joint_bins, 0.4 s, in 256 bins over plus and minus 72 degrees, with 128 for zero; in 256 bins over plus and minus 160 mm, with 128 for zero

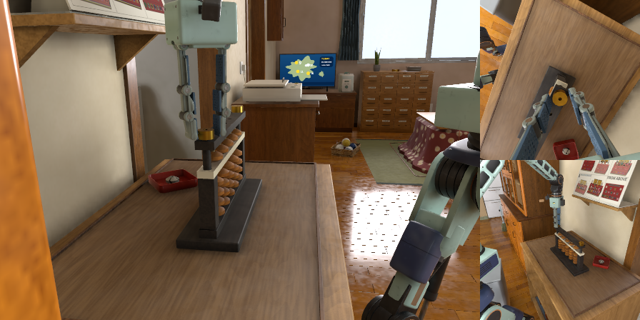R joints 27 40 8 83 -5 58 74, 558 -211 223, 0 0 -100, 100 -3 0, 37. Torso joints 371. Base. Camera 846 346 339, -51 -81 -27, -84 54 -2

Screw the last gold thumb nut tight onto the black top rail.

142 131 149 127 111 130 49 68 128 128 128 128
